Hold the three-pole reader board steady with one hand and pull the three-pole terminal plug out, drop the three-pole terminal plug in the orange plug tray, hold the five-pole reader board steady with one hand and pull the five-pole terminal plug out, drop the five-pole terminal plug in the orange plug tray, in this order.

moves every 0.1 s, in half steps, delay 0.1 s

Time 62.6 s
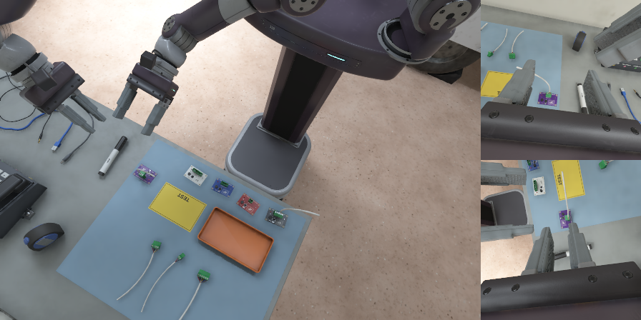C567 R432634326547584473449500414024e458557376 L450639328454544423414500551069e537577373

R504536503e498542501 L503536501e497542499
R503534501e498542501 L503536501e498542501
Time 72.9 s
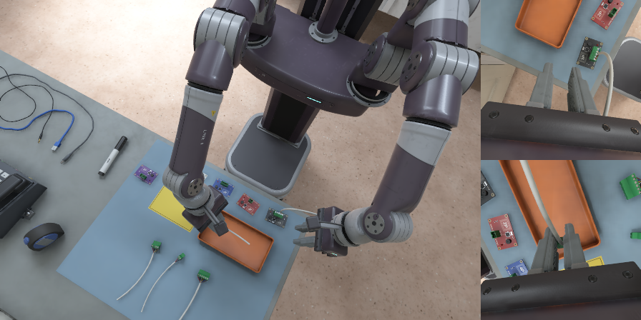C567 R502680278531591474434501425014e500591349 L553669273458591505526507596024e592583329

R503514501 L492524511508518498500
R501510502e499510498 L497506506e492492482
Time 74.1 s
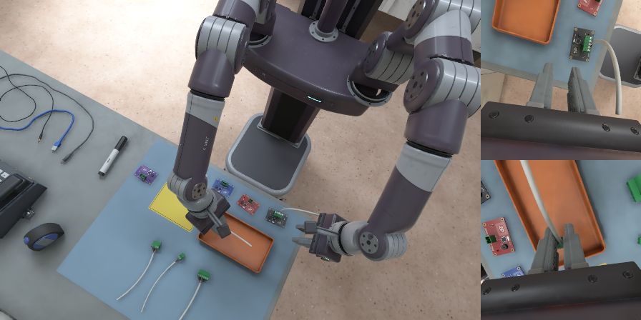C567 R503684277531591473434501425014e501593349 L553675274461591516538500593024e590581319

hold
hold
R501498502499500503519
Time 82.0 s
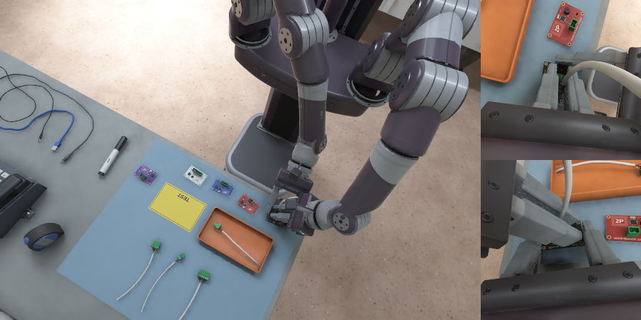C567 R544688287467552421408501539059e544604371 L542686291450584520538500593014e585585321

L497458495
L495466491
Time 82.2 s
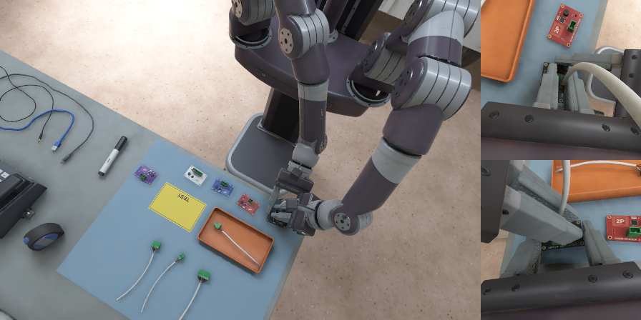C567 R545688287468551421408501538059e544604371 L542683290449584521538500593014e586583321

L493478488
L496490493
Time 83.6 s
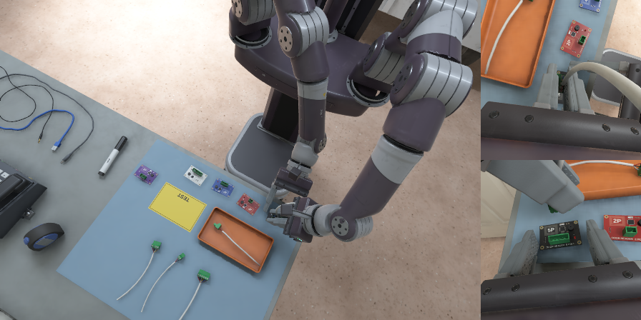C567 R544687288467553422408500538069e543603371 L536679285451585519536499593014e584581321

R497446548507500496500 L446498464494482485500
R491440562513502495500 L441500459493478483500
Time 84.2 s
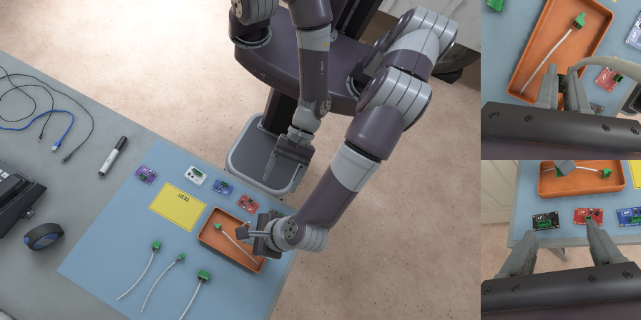C567 R541669307472564429407500538069e537581386 L520681272463593507517499599014e571586317

R487458555515502494500 L486520492
R489468543510502497500 L496516497
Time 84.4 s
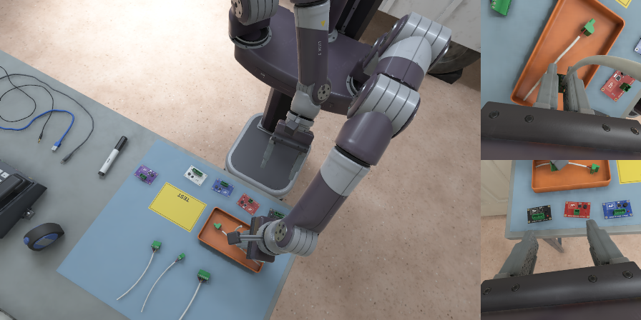C567 R539664314473569433407501538069e534573391 L517684270465594506515499599014e568589316

R493482524506502499500
R499494510
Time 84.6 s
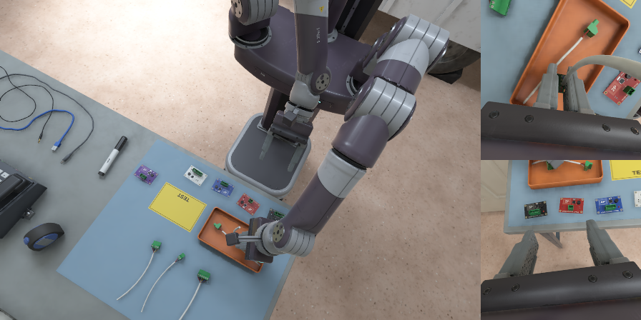C567 R538661318474571435407501538069e532568394 L517685270465593505515500599014e568591315

L501500502
hold
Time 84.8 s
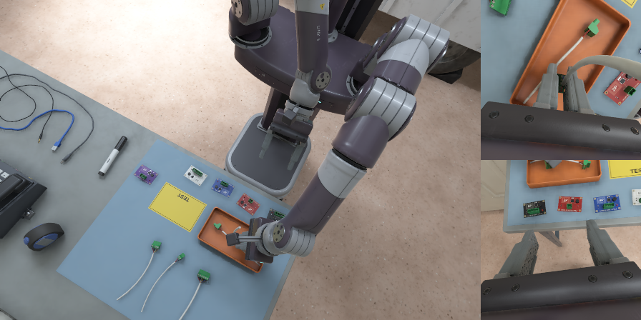C567 R538661318474572436408500538069e532567395 L517685270465593505515500599014e568591315

hold
hold
L502496504
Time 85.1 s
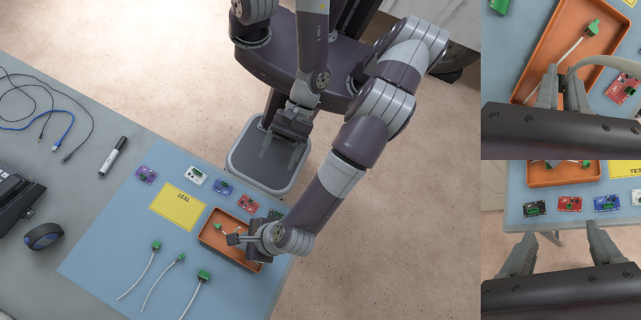C567 R538661318473572436408500539069e532567394 L517686270465593505515500599014e568591315

hold
hold
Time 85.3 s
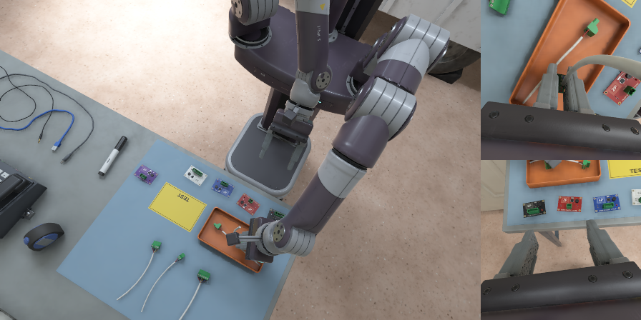C567 R538661318473572436408500539069e532567394 L517685270465593505515500599014e568591315

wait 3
L501498502500500500519
hold
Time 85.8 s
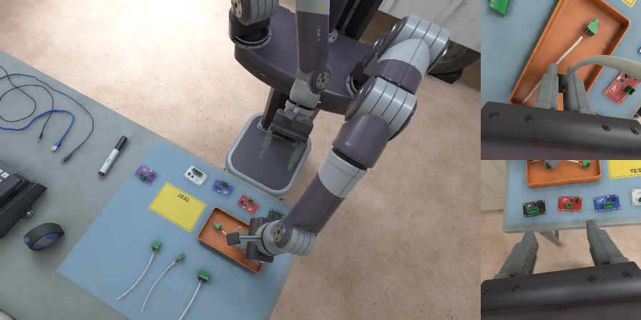C567 R538661318473572436408500539069e532567394 L517685270465593505515500599014e568591315

hold
hold
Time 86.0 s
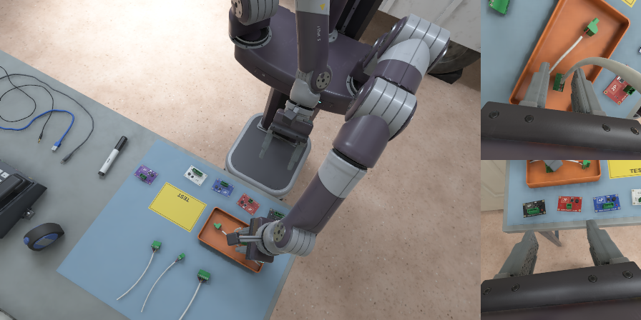C567 R538661318473572436408500539069e532567394 L517685270465593505515500599033e568591315

L512492500
L530482497
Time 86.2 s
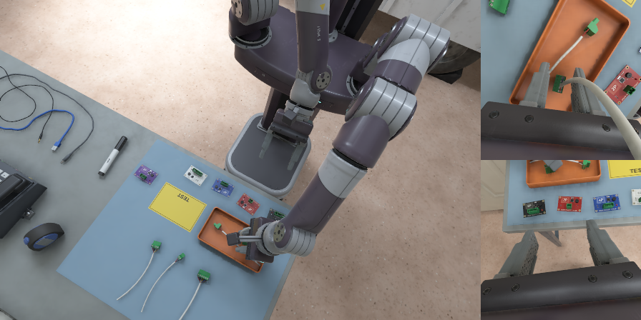C567 R538661318473572436408500539069e532567394 L517685270465593505515500599033e568591315

L550470495499500503500
L562460493500500504500
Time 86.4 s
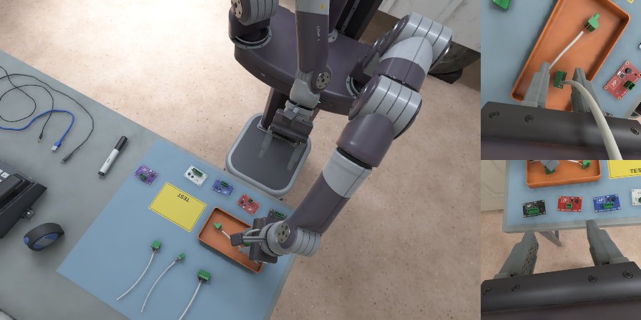C567 R538661318473572436408500539069e532567394 L519684270465593505514500599033e570589315

L570450491501500506511
L577444490503500510500
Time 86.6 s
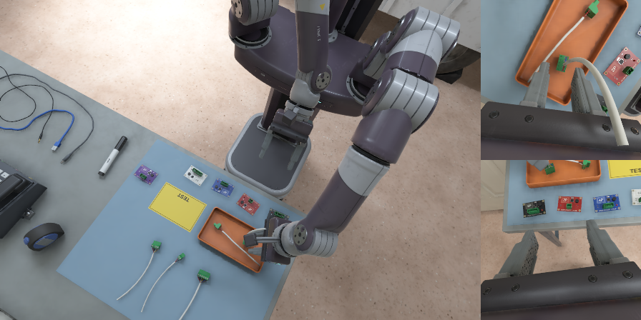C567 R538661318473572436408500539069e532567394 L527680269463593505514501599033e574585316

L575444491503500510509
L569448492502502508500
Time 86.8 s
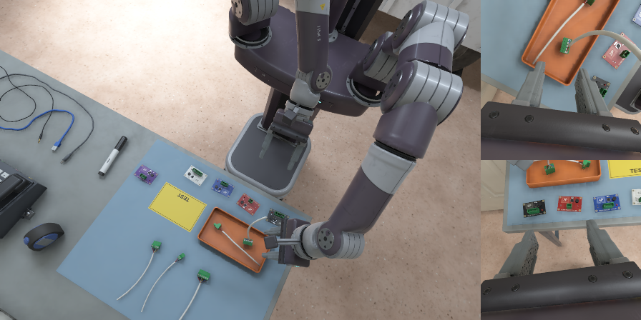C567 R538661318473572436408500539069e532567394 L535674268459591505514500599044e580580316

L558452493501502506500
L547462494500500504500
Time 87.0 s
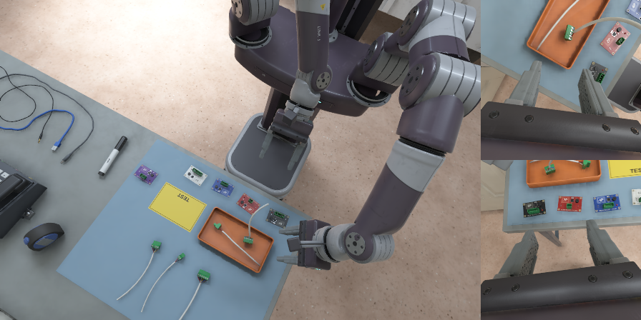C567 R538661318473572436408500539069e532567394 L543668267456589506514500599053e586577317

Re500500500 L530474497501500502500e518480499
L512488500
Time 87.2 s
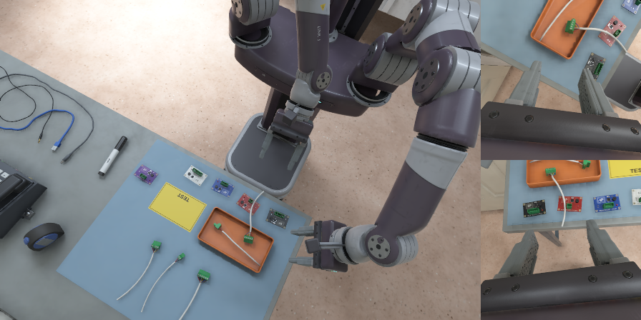C567 R538661318473572436408500539069e532567394 L548664266454589506514501599053e589574318

hold
hold
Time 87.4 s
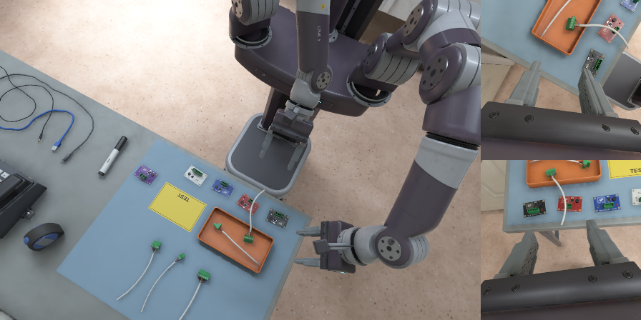C567 R538661318473572436408500539069e532567394 L550663266454588506514500599053e590573318

R499498503
hold
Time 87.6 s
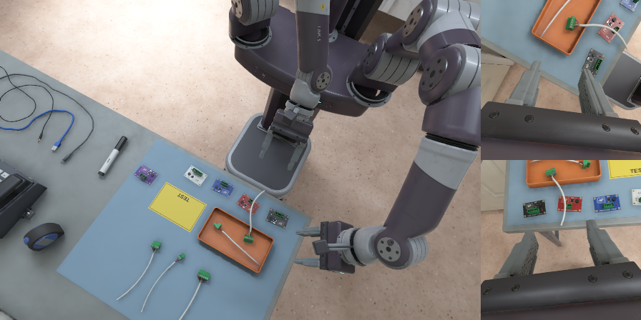C567 R538661318473572436408500539069e532567394 L550663265454588507514500599053e590573318

hold
hold
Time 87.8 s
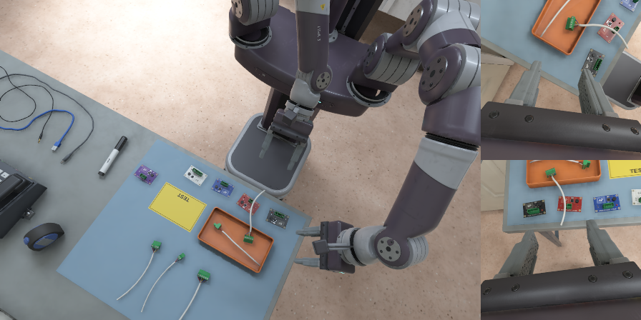C567 R538661318473572436408500539069e532567394 L550663266454588507514500599053e590573318

hold
hold
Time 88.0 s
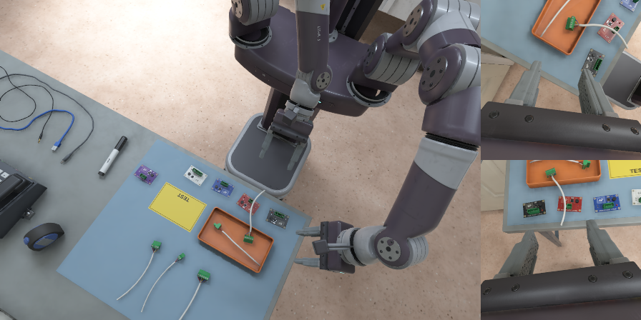C567 R538661318473572436408500539069e532567394 L550663266454588507514500599053e590573318

hold
hold
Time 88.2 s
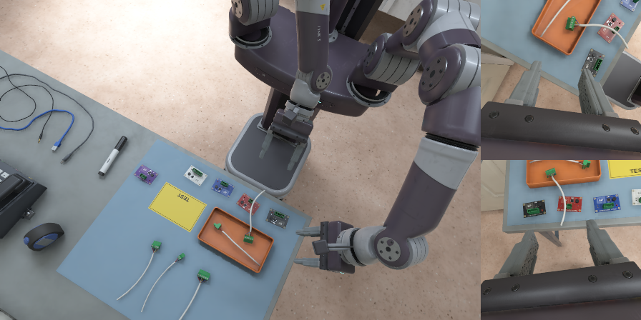C567 R538661318473572436408500539069e532567394 L550663266454588507514500599053e590573318

done
